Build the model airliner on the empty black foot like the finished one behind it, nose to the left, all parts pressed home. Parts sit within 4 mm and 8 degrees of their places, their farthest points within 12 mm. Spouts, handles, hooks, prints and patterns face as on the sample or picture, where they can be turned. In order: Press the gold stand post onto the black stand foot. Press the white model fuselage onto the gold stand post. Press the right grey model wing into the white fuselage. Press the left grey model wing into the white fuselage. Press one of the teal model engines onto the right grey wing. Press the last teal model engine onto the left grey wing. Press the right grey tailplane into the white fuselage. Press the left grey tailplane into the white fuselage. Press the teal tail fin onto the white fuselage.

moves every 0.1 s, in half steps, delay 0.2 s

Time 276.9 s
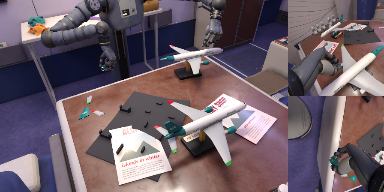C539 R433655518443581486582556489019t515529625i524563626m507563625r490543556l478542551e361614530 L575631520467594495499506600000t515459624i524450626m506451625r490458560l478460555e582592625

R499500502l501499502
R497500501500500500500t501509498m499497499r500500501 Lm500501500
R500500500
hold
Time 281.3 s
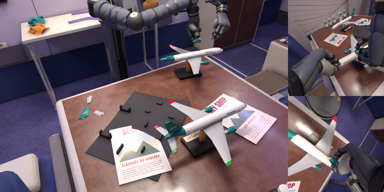C539 R569630538539575447482563575020t515529625i524563626m507563626r490542558l478541553e483596526 L595631547468594488481506598000t515459623i524450625m506451625r490458560l478460555e582592648

hold
R498500495 L496500494
hold
hold
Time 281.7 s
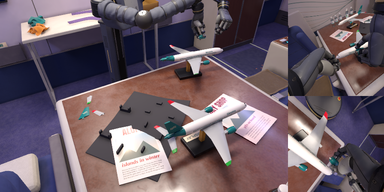C539 R577630547543575450476563574020t515529625i524563626m507564626r490542558l478541553e494595530 L601631558469594486473506596000t515459623i524450625m506451625r490458560l478460555e580592661

hold
Rt502509498m499496498
hold
hold
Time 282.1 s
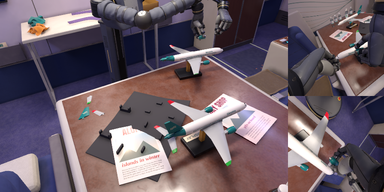C539 R576630546543575450476563574020t515529625i524563626m507564626r490542558l478541553e493595529 L601631557469594486474506596000t515459623i524450625m506451625r490458560l478460555e580592660

hold
hold
R500514500 L500514500
R500532500 L498530499
R502556501 L497552496
